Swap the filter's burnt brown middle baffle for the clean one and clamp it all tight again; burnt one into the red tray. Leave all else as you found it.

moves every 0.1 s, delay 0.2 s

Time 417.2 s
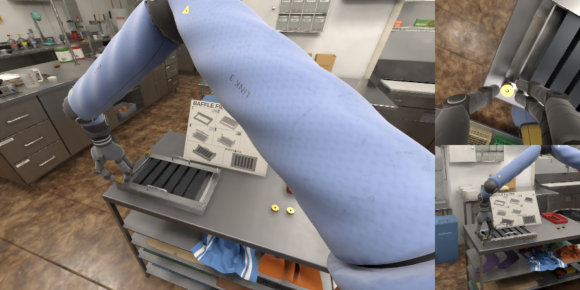C535 R397642396500600500598500520030t500473676i515526678m485526678e487497352 E491535

R500499499500457500500e500506503
R501499499500457500500e498503500
R501499499500457500500e498503500
R500498499500457500500e499504502
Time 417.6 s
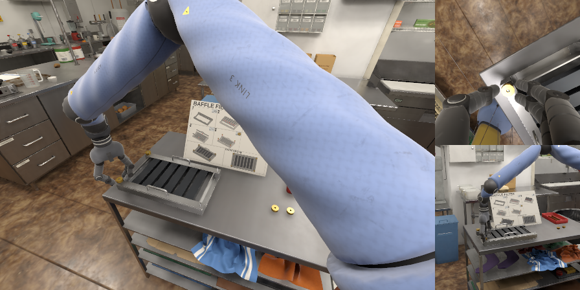C535 R397642396500600500567500574030t500473676i515526678m485526678e487497352 E491535

R500499499500456500500e500506504
R500499499500457500500e498504501
R500499499500463500500e497503499
R500498498500479500500
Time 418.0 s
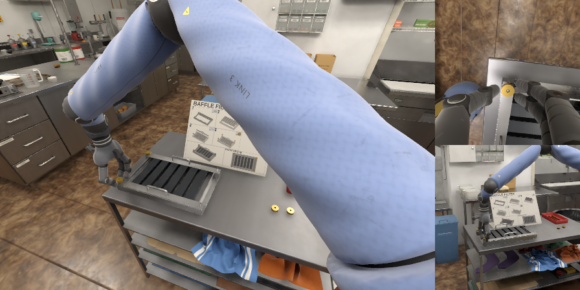C535 R397642396500600500511500599030t500473676i515526678m485526678e487498353 E491535

hold
hold
R501499500500500500500
hold
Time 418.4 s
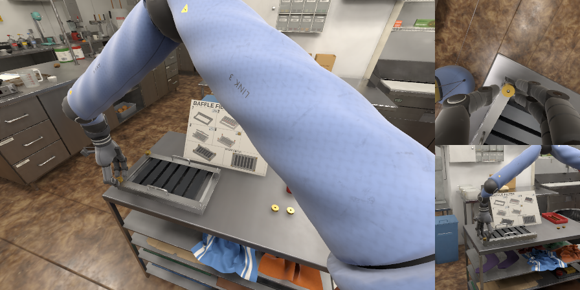C535 R397642396500600500492500600030t500473676i515526678m485526678e486497352 E491535

R500499499
R500499499t500504500i500495500m500495500
hold
R500499500500501500500t500504500m500495500
Rt500504500i500495500m500495500
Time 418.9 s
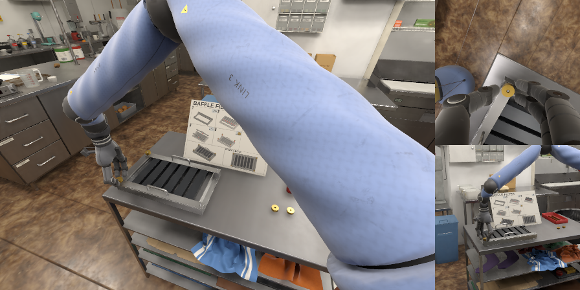C535 R397642396500600500492500600029t500474676i515525678m485525678e486497352 E491535

R500499499500502500500t500499500i500495500m500495500
R500499499500502500500m500495500
R500499500500503500500i500495500m500495500
R500499499500506500500t500503499i500499499m500499499e503509507
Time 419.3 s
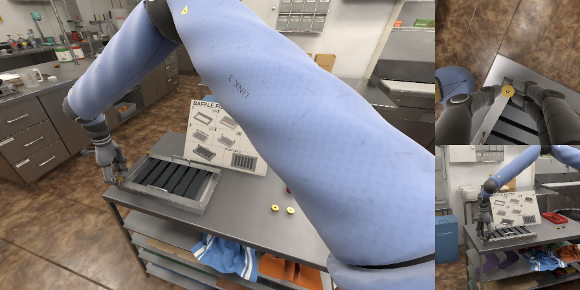C535 R397642396500600500494500600019t500476677i515518678m485518678e486498353 E491535

R500499498500513500500t500508498i500497498m500496498e508516514
R500499498500525500500t500512496i500494497m500493496
R501499499500539500500t500511496i500492497m500490496
R501499499500549500500e508518513
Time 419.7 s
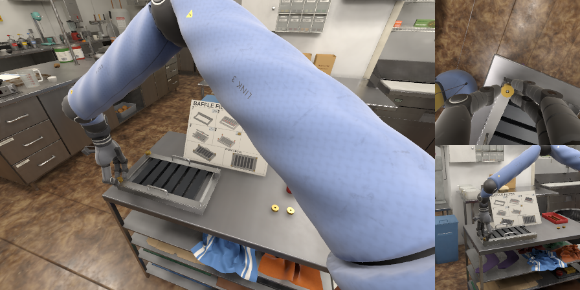C535 R397642396500600500504500600018t500477676i515517678m485518678e488500355 E491535

R501499499501554500500t500510497
R500499499501556500500
R500499499500557500500
R500499499499557500500
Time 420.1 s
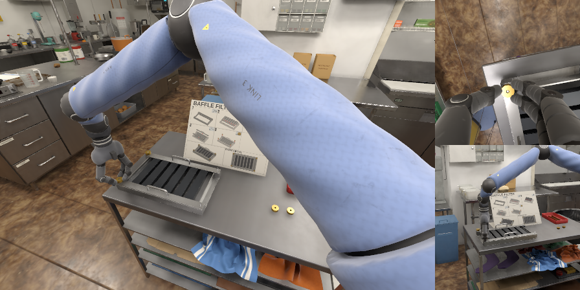C535 R397642396500600500572500570016t500478676i515516677m485517678e494509363 E491535

R500499498500557500500
R500499498500556499500
R500499498500556499500
R500499498500555500500
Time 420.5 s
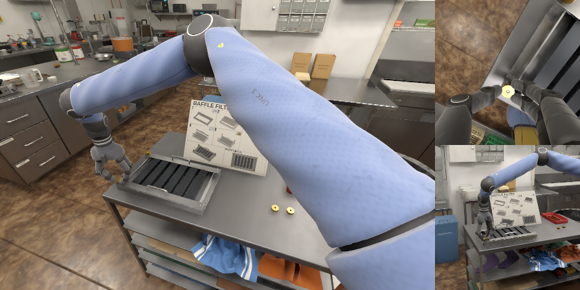C535 R397642396499600500600501495016t500478676i515516677m485517678e498520368 E491535

R500499497500554500500
R500499498500553500500
R499499498500552499500e499519503
R499500498500552500500
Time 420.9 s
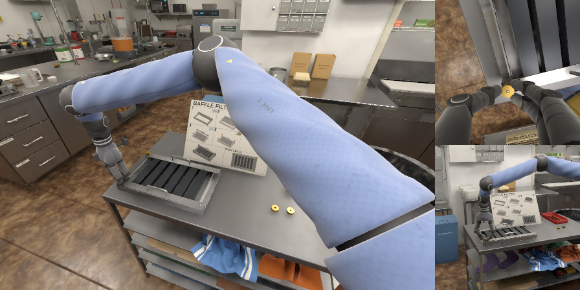C535 R397642396499600500567500425016t500478676i515516677m485517678e501529372 E491535

R498499498500552500500
R499499498500551500500
R498499498500551500500
R498500498500552500500e497516501
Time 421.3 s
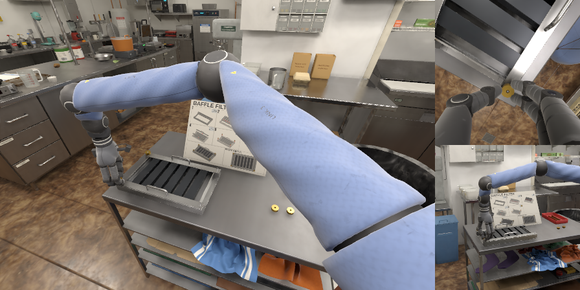C535 R398642396500600500498500400016t500478676i515516677m485517678e502536374 E491535

R498499498500551500500
R498499498500550500500e497511500
R498499498500550500500e496506499
R498499498500550500500e498502499
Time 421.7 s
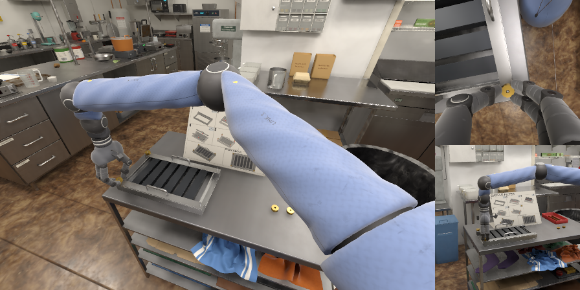C535 R398642396500600500431500427016t500478676i515515677m485517678e502542374 E491535

R498499499500549500500t500511496i500495498e498502499
R498499499500550501500e497500499
R498499499500550501500e497500499
R498499499500550500500e498503499
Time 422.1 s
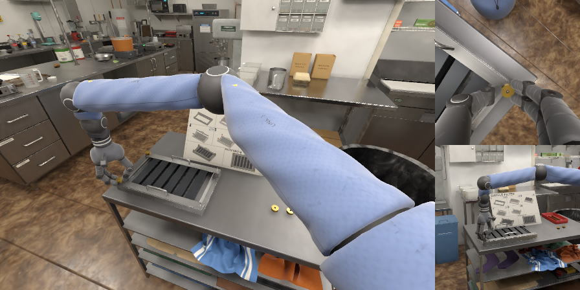C535 R398642396501600500400501491016t500478676i515515677m485517678e502542374 E491535

R498499499500550500500e498502499
R499499499500549500500e498501499
R499499499500550501500e499501500
R499499499500550501500e498502500
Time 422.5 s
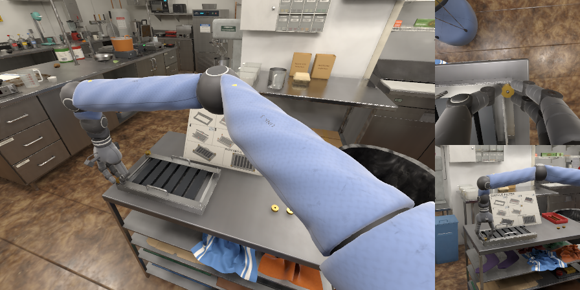C535 R398642396501600500419501559016t500478676i515515677m485517678e501542374 E491535

R499499499500549500500e499503500
R499499499500535500500
R499499499501516500500
hold
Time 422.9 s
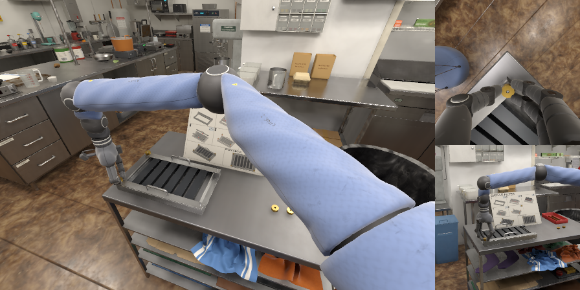C535 R397642396500600499477501597016t500478676i515516677m485517678e502543374 E491535

hold
R500499499500496500500t500510496m500492497e497494498
R500499499500491500500t500504499i500498500m500496499e496489497
R499498499500475500500t500499500i500501500m500501500
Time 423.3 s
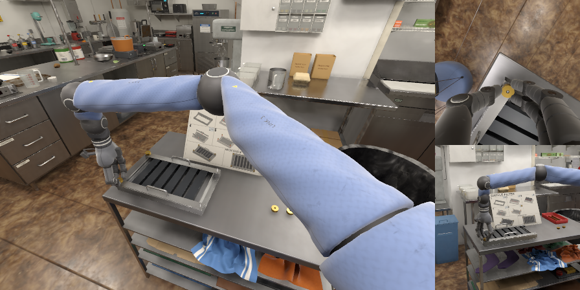C535 R397643396500600500484500599016t500478676i515516677m485517678e502542374 E491535

R500499499500458500500t500498500i500502500m500502500
R500499499500449500500t500497500i500503500m500503500e496485496
R500499499500448500500t500496500i500505500m500504500
R500498499500448500500m500504500
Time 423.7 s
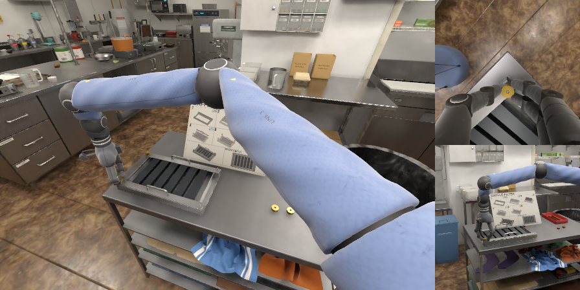C535 R397642396500600500444500583019t500476676i515517677m485518678e501535373 E491535

R500498499500447500500t500499500i500505500m500505500e495482494
R500498499500446500500i500504500m500504500
R500498499500446500500i500504501m500503500
R500499499500446500500e495483493
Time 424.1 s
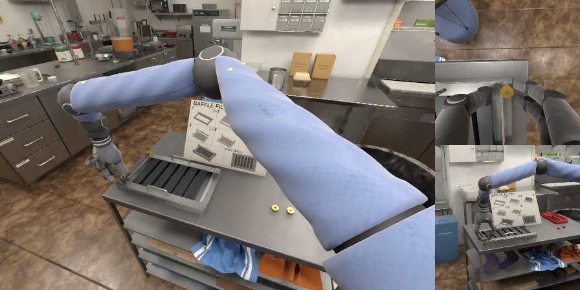C535 R397642396500600500405500531026t500473676i515521677m485522678e500529371 E491535

R500498499500446500500
R500498499500446500500e492479490
R500499499500445500500
R501498499500444500500
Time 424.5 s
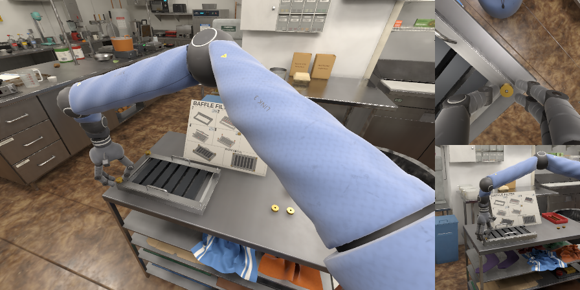C535 R397642396500600500416500446029t500473676i515525678m485525678e497519367 E491535

R501498499500443500500e490479487
R500498499500443500500
R500498499500443500500
R501498500500443501500e488480485
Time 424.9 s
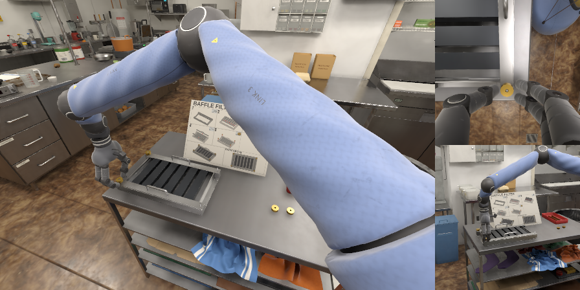C535 R397642396500600500481501402029t500473676i515525678m485525678e493509362 E491535

R501498499499444500500
R501498499500446500500
R500498499500451501500
R501498500500455501500e494494493
